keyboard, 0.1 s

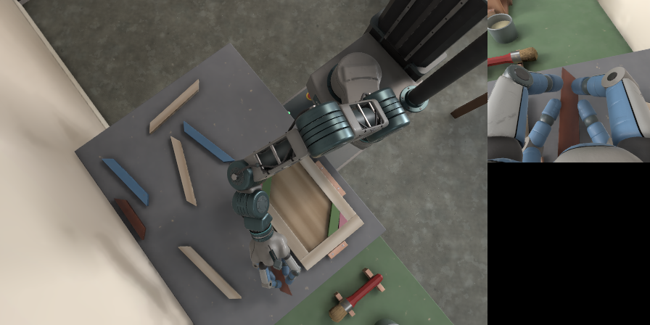R 104 955 -149, 33 55 -76, -81 59 8, 34, tips 0 -23 154, 18 0 153, 0 29 157, -27 0 157. Base. Camera 1878, 0 98 18, 100 0 0

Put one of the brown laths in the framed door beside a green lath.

> d2 r8 w19 e3 x15
